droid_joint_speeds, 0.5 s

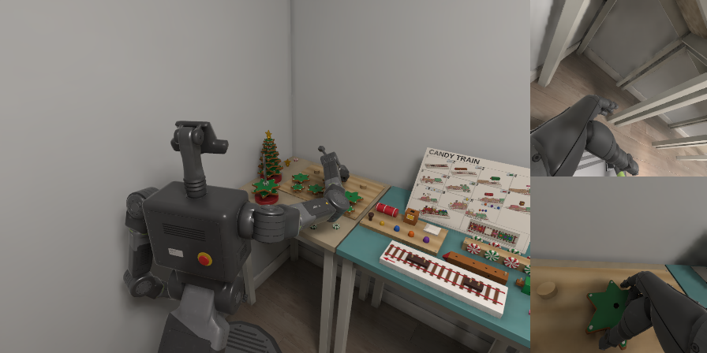R joints 74 32 -52 54 35 -64 74, 743 -344 887, 30 27 -91, 66 -75 -1, 68, tips 15 -10 124, 15 103 125, 6 43 74, -10 40 66, -21 39 59. L joints -12 13 -29 61 127 -39 -47, 180 0 493, -18 -96 -22, -94 10 33, 96, tips 15 12 123, 21 -106 124, 4 -106 125, -13 -107 122, -28 -104 102. Torso joints 239. Base. Camera -620 -468 1670, 82 31 -49, 32 -95 -6

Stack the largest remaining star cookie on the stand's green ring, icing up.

[0.00, 0.00, 0.00, 0.00, 0.00, 0.00, 0.00, 0.61, 0.001, 0.025, 0.002, 0.000, -0.023, 0.002, 0.000, 0.000, 0.000, 0.000, 0.000, 0.000, 0.000, 0.000, 0.000, 0.00, 0.00, 0.00, 0.00, 0.00, 0.00, 0.00, 0.00, 0.000, 0.000, 0.000, 0.000, 0.000, 0.000, 0.000, 0.000, 0.000, 0.000, 0.000, 0.000, 0.000, 0.000, 0.000, 0.000, 0.000, 0.000, 0.000]
